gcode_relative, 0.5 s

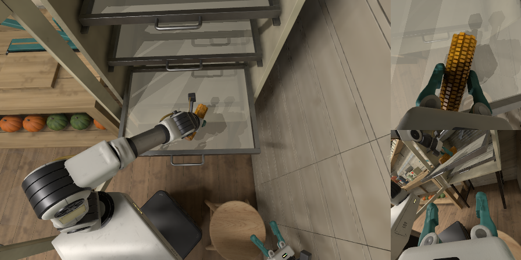R 417 -277 869, 27 95 -14, 91 -30 -29, 72. L 538 146 905, 46 18 -87, 35 -94 -1, 41. Camera 334 -84 1583, 24 28 -93, 70 -71 -4

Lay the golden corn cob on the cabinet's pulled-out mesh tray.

T2 G91 G1 X0.4 Y0.4 Z-22.9 A0.0 B0.0 C0.0 S65.2
